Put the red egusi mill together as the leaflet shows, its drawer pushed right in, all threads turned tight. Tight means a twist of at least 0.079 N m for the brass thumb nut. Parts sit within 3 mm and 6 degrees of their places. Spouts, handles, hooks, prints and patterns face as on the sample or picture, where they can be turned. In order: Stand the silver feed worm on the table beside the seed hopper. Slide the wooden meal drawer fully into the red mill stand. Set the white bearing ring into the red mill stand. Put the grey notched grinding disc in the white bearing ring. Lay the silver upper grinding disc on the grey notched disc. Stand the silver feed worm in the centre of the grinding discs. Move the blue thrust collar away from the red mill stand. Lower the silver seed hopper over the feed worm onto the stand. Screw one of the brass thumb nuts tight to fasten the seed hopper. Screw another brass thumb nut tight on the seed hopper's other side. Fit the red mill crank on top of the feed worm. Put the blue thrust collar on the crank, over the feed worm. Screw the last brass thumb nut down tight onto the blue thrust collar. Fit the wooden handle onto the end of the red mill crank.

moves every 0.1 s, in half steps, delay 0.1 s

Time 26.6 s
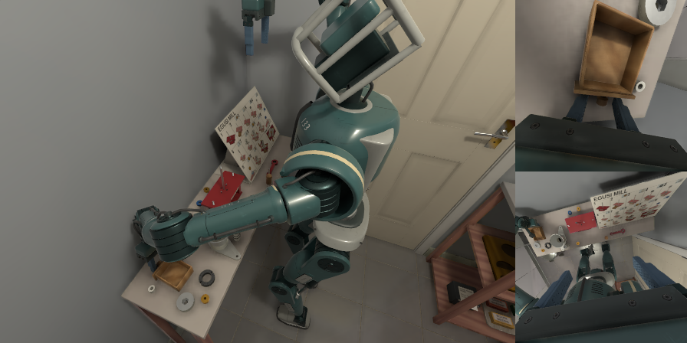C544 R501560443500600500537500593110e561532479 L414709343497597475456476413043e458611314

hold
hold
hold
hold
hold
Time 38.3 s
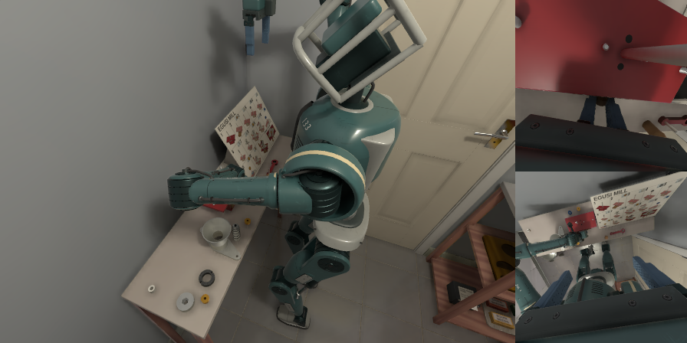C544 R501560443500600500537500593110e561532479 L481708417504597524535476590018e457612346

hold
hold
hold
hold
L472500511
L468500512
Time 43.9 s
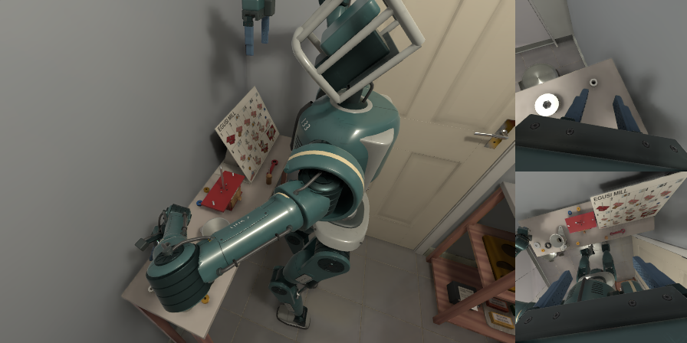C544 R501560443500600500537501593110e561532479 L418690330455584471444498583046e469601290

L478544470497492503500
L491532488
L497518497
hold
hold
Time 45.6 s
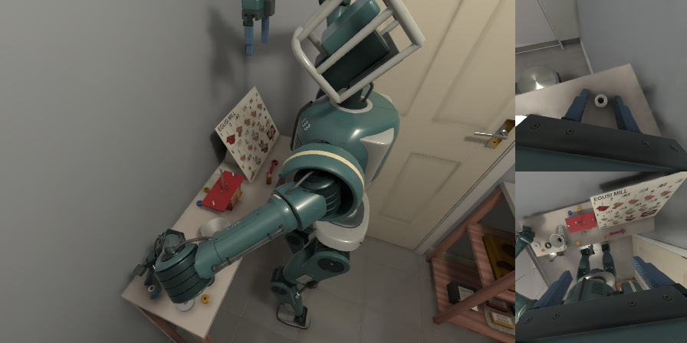C544 R501560443500600500537500593110e561532479 L412710322456582464438501578046e466614297

L500500500500500500471
hold
hold
hold
hold
hold
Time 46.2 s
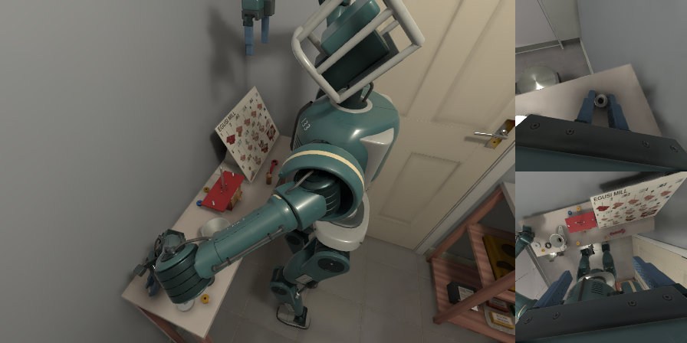C544 R501560443500600500537501593110e561532479 L412710322456582464438501578021e466613297

hold
L498500500500500500495
hold
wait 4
L504484509500504500504
L510468522500508500500
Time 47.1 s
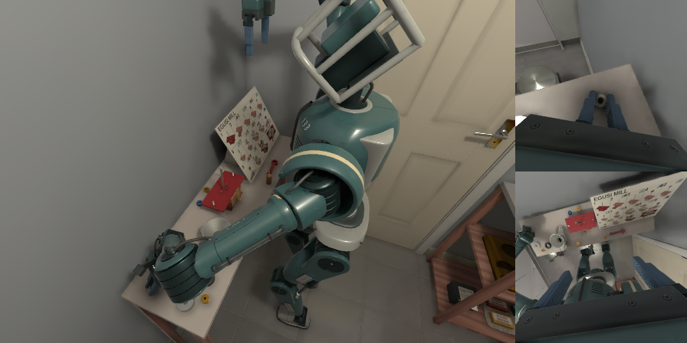C544 R501560443500600500537500593110e561532479 L412710322456582464438501578020e466614297

L518452539500518500500
L523444552500530500500
L527442559500534500500
L528446563500536500500
L527452561500538500500
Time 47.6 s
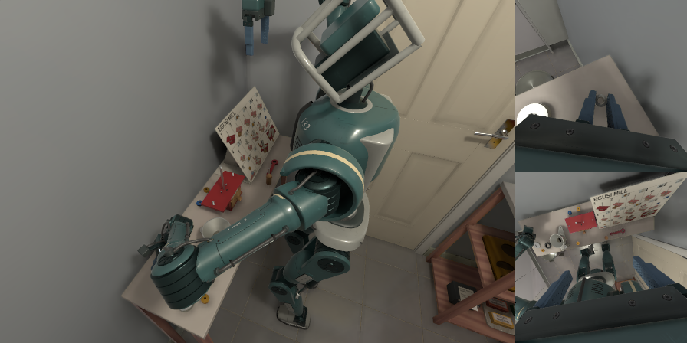C544 R501560443500600500537500593110e561532479 L417698334449582474455501589020e467607293

L524458558502538500500
L524460558502538500500e501476496
L524462558500536500500
L526464557500538500500
L526466556500538500500
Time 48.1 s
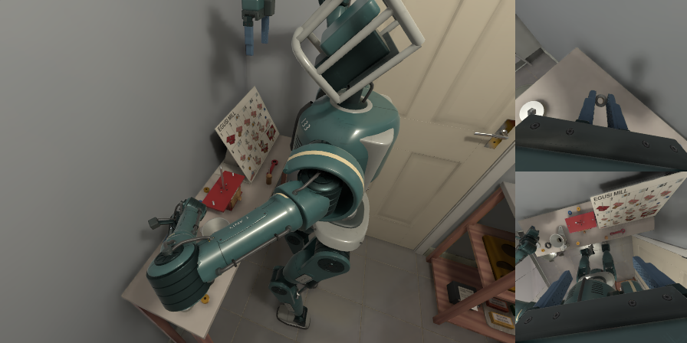C544 R501560443500600500537500593110e561532479 L424685350444582494489500599020e468602291

L525468554500536500500
L526468556500538500500
L526470556500538498500
L526472556500536498500
L528472555502536500500
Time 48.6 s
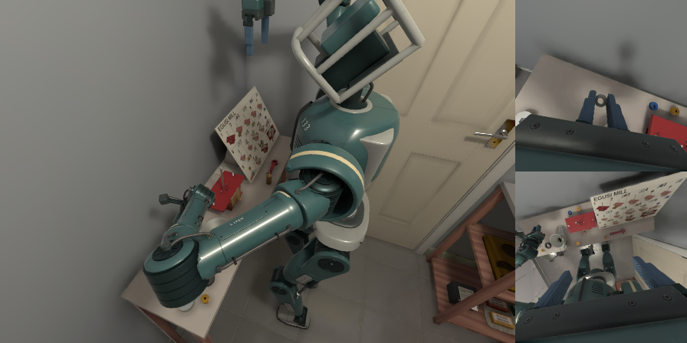C544 R501560443500600500537500593110e561532479 L431676365445583514526500597020e468598291

L528472555502538500500
L528474555500538500500
L528474557500538500500e490476517
L530474557500538500500e489472521
L532476556500538500500
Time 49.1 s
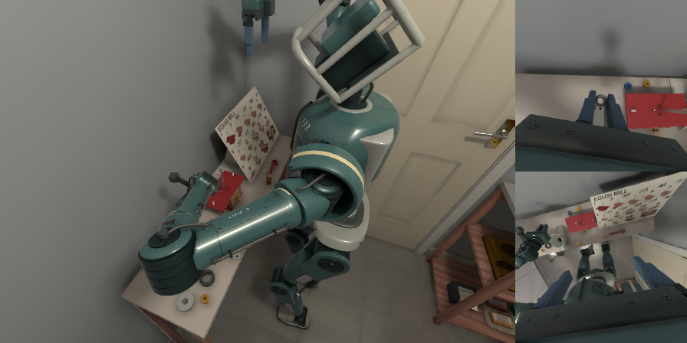C544 R501560443500600500537500593110e561532479 L439669381454582533558500582020e466593294

L532476558500538500500
L531476560502536500500
L534478564502536500500
L536478565500538500500
L539480567500538500500
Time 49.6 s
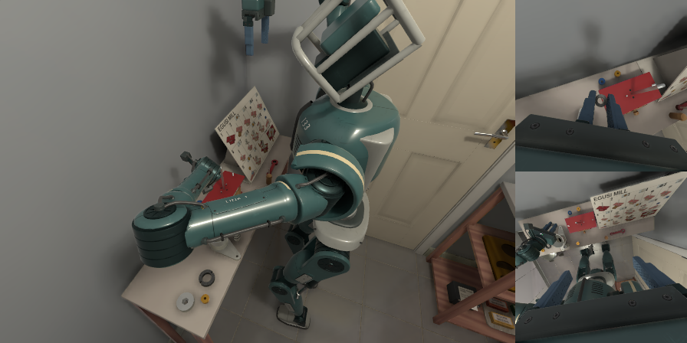C544 R501560443500600500537500593110e561532479 L448662397468582548583499556020e462587303

L540482571500538498500
L543484576500536498500
L545488578500534500500
L538498565502526500500
L528506549502518500500
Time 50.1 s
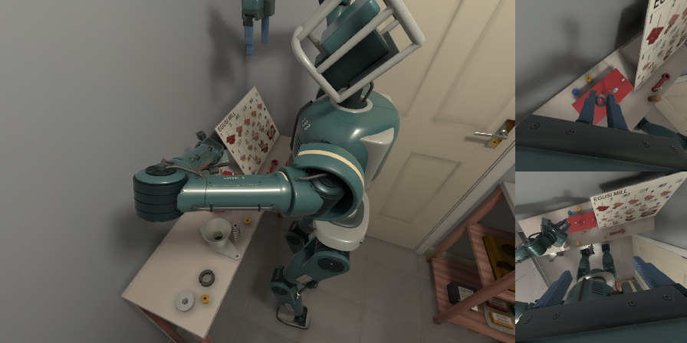C544 R501560443500600500537500593110e561532479 L459658417487582555597499525020e458581319

L515510529500510500500
L508506515500506500500
L503502505
hold
hold
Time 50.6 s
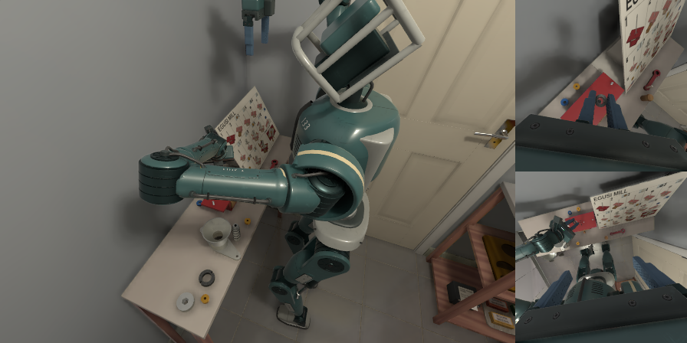C544 R501560443500600500537500593110e561532479 L463659425492582557599499515020e457581327

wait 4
L500510498
L500520498
L500528498
L500534500
L500546500
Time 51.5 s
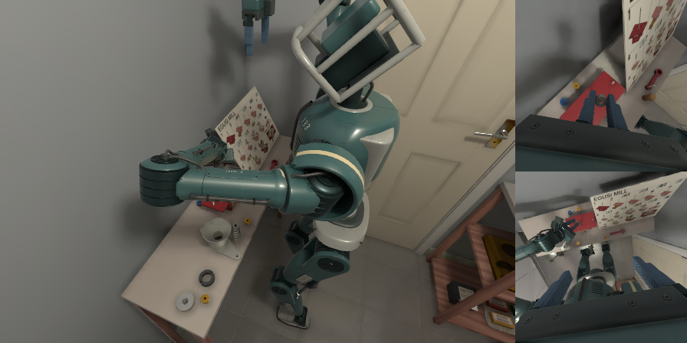C544 R501560443500600500537501593110e561532479 L463663424492582557599499515020e456584327

L500560500
L500574500
L500580500
L500578500
L500572500
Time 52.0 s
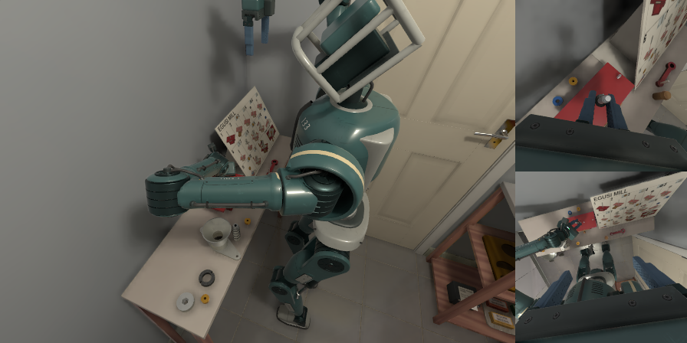C544 R501560443500600500537501593110e561532479 L463680424493582556599499515020e455597330

L500558498
L500540498
L500526500
L500520500
L500512500
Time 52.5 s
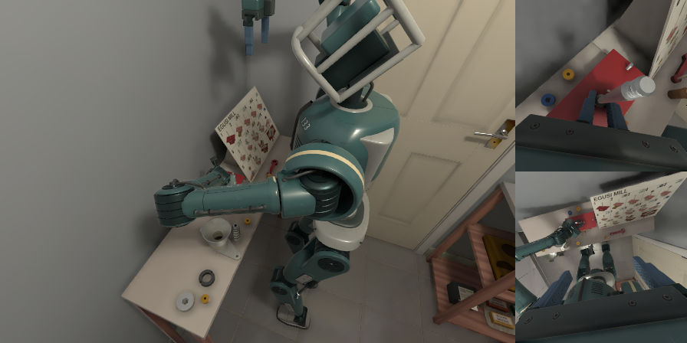C544 R501560443500600500537501593110e561532479 L463694424492582556599499515020e455608332

hold
hold
hold
L501504498500500500513
hold
hold
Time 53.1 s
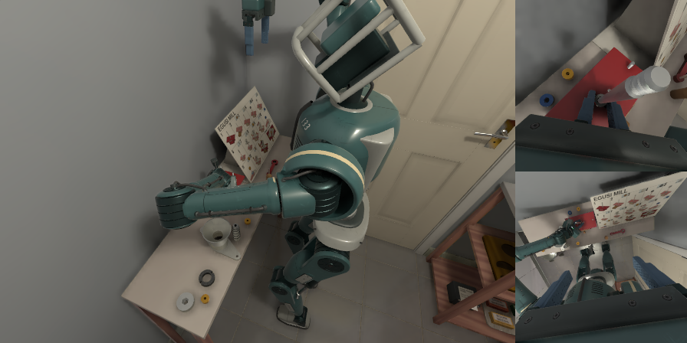C544 R501560443500600500537500593110e561532479 L463696424492582557599500515027e456609332

hold
L507496494
L507482486
L503460470500496500500
L505444452498492500500
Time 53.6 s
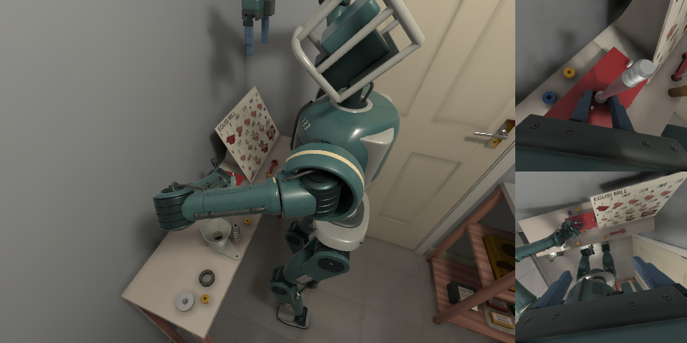C544 R501560443500600499537501593110e561532479 L464693422492582557599499515033e455608330

L500438432498486500500
L498444416498480499500
L495458404498476499540
L492470397498472499540
L489486394498468499540
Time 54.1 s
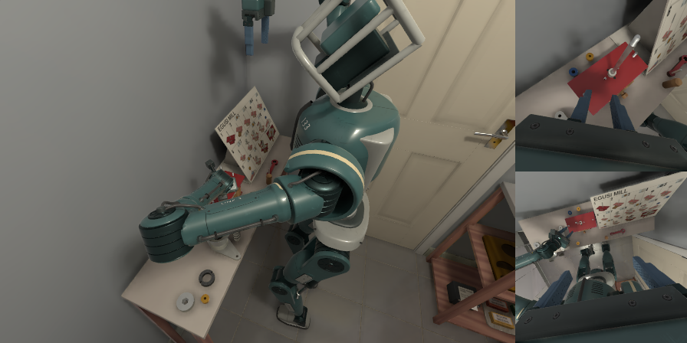C544 R501560443500600499537501593110e561532479 L464679400483583553595499532039e459599309

L486498392496466499534
L484508393495466497500
L482516393497466497500
L483524395498464499500e575522420
L483530397496466499500
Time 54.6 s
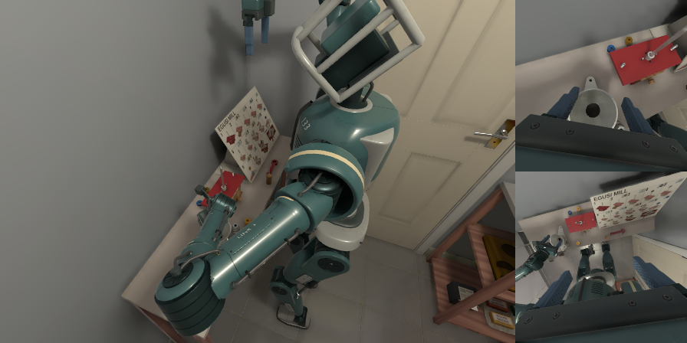C544 R501560443500600499537501593110e561532479 L460680371469585543580499561078e475600282

L487536396495468497500
L490542400498468499500
L494548405498472499500
L493552409498476499500
L493556419497480497500
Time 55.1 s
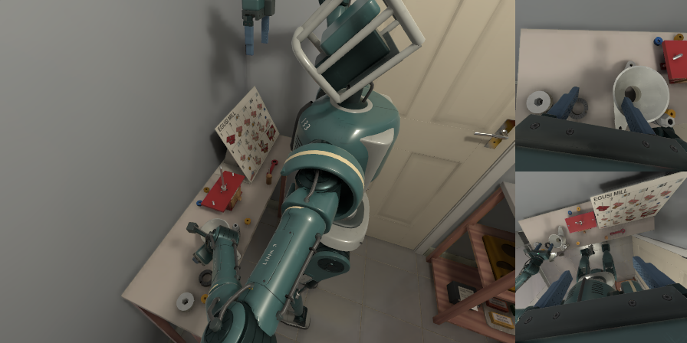C544 R501560443500600499537501593110e561532479 L456690344459586531559499581078e494603267

L493550446498486499500
L497534470
L499520486498498500500
L499508494500498500500
hold
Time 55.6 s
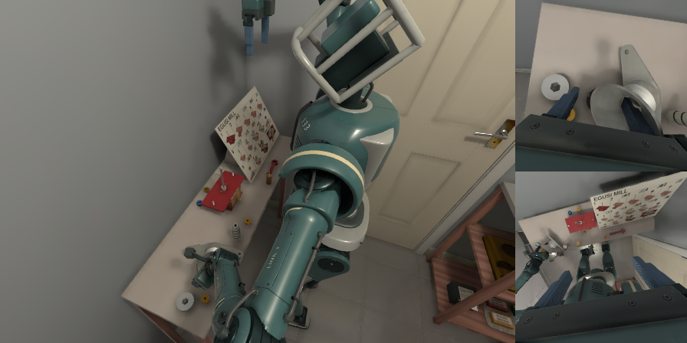C544 R501560443500600500537501593110e561532479 L456700333457587526551499586078e497603265

hold
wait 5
L499500502
hold
L498500500
hold
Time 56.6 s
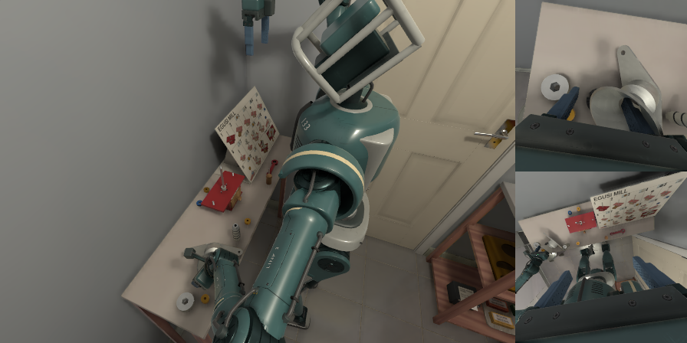C544 R501560443500600500537500593110e561532479 L456700333458587526551499586078e497603265

hold
L501500498498500500500
L501500496498502500500
L501502494
L499502496
hold
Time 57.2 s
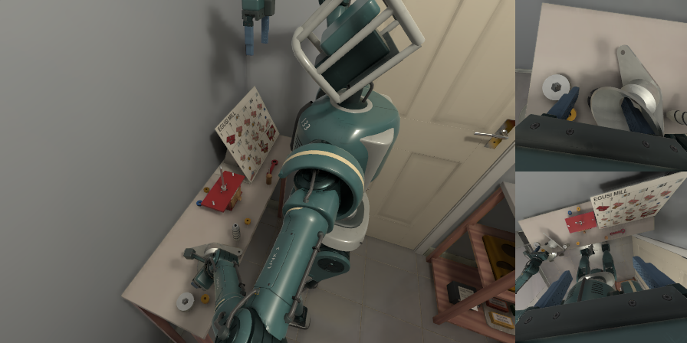C544 R501560443500600500537501593110e561532479 L456700333458587526552499586078e498603265

hold
hold
hold
L498502499498498500500
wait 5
L500504498496500499500
hold
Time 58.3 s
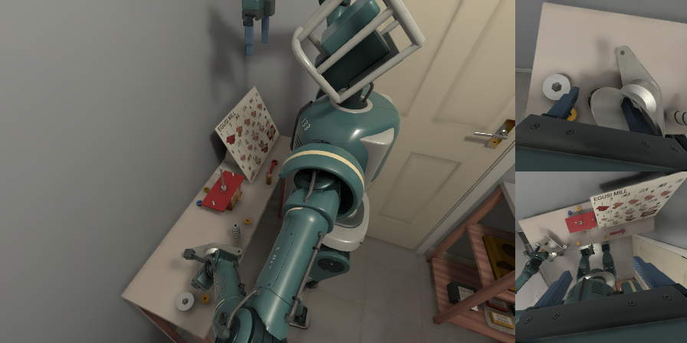C544 R501560443500600500537501593110e561532479 L455700333458587526551499586078e498603265

hold
hold
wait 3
L499504496497500503500
hold
hold
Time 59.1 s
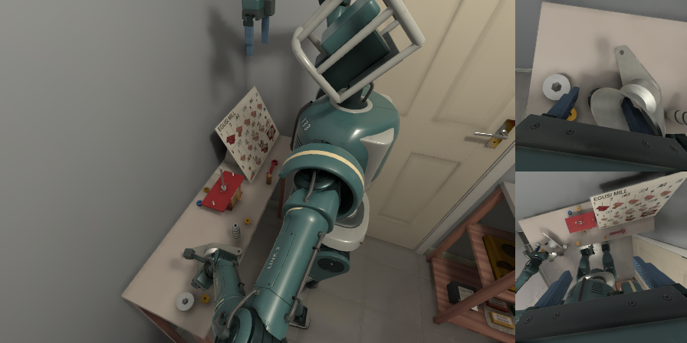C544 R501560443500600500537501593110e561532479 L456700333458587526552499586078e498603265

hold
L498504499
hold
hold
L498502500498498500500
hold
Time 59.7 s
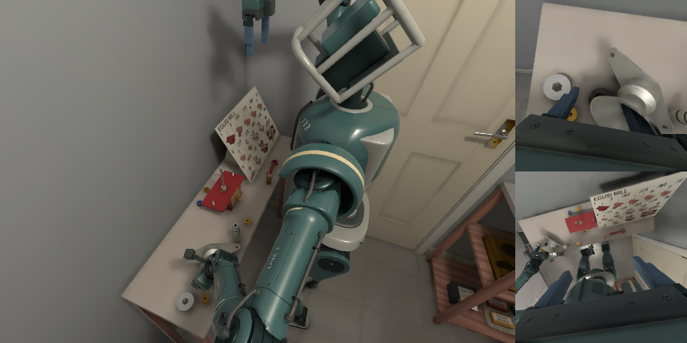C544 R501560443500600500537501593110e561532479 L456700332458587526552500586078e498603265

L498502500498498499500
hold
hold
L500502498
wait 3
R499502496498502500500
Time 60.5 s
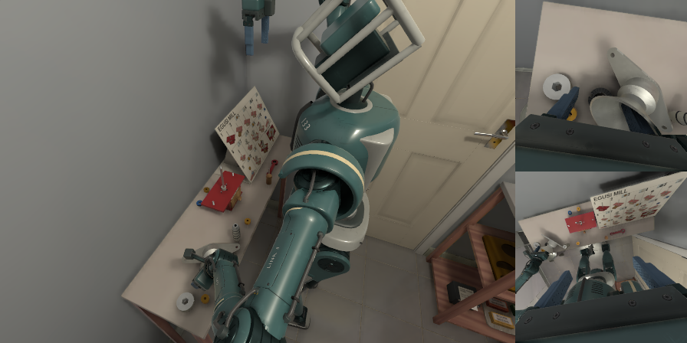C544 R501560443500600500537501593110e561532479 L456700332458587525551500586078e497603265

R496504491494504501500
R494504483490506502500
R492506477488510501500
R491506471484514500500
R489508464480516501500
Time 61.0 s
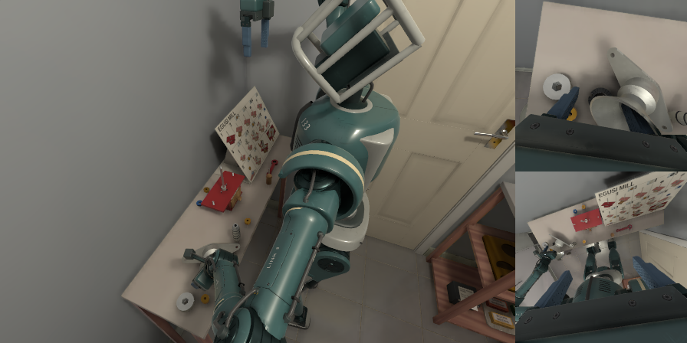C544 R500561439499600492542508590110e560532479 L456700332458587525551500586078e497603265

R488506458475520500500e489510515
R488504451471524499500e488512517
R487502446466528496500e490514517
R490498441463532492500e490514517
R491490436458534488500e488516517
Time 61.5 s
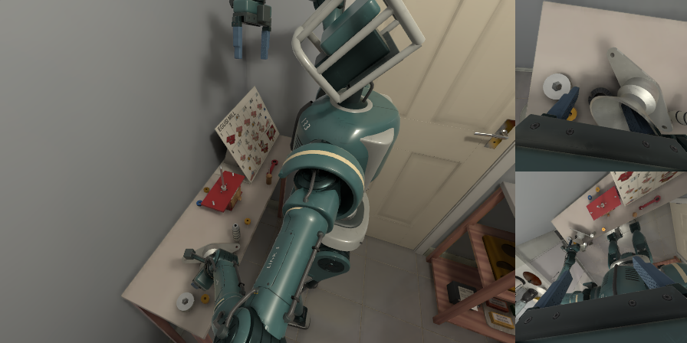C544 R497562426496594466562529573110e558535483 L456700332458587525551500586078e497603265

R490484434455536482500e488516517
R490476432451540477500e488518519
R490468434449542469500e487520522
R491460436446544462500e487522522
R490452443444544454500e489524523
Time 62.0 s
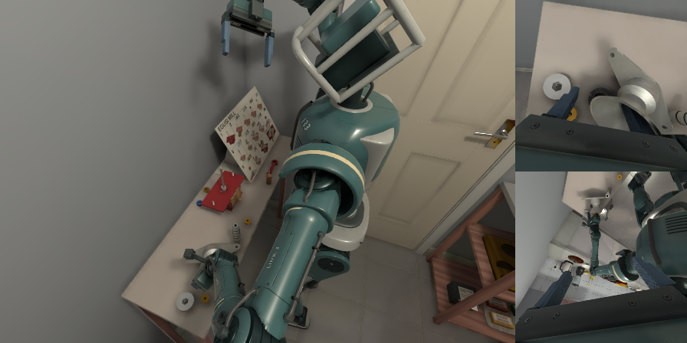C544 R494555408495571430589535529110e554539487 L456700332458587525551500586078e497603265

R488444449442544448500e489524523
R483438457440544438500e487526524
R478434470438542433500e489528523
R473430482437538425500e489530523
R468430495435534419500e489530523
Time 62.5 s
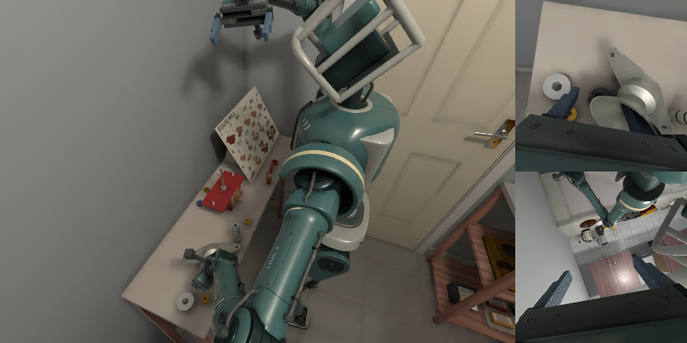C544 R490539396488527405597481482110e551546493 L456700332458587525551500586078e497603265

R463434507433530411500e490532525
R455442519432528407500e491532523
R447454529431524403500e493532522
R441468537429520402500e493530520
R435484545429518400500e494530518
